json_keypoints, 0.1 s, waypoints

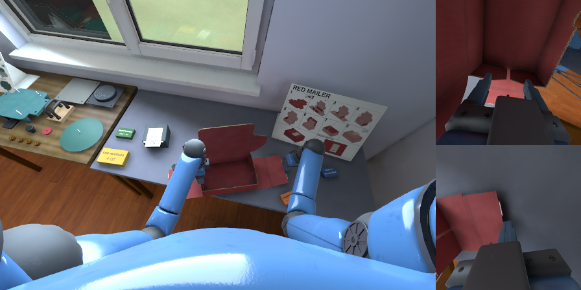R 449 -359 27, 7 16 -98, 10 -98 -16, 0. L 411 65 86, 0 0 -100, -100 -9 0, 71. Base. Head -2 59. Camera 93 -4 867, 51 -2 -86, -4 -100 0
{"right": {"points": [440.9, -378.3, 145.4, 447.7, -348.7, 28.9, 449.7, -368.3, 25.7]}, "left": {"points": [410.9, 64.7, 206.4, 366.0, 60.9, 86.2, 456.5, 68.7, 86.5]}, "base": [0.0, 0.0, 0.000], "head": [-0.040, 1.035]}

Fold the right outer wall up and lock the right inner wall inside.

{"right": {"points": [442.0, -390.7, 157.7, 448.9, -342.0, 47.8, 451.3, -361.2, 41.3]}, "left": {"points": [415.0, 66.4, 195.4, 367.3, 62.5, 76.2, 458.8, 70.1, 74.7]}, "base": [-0.1, 0.1, 0.000], "head": [-0.047, 1.038]}
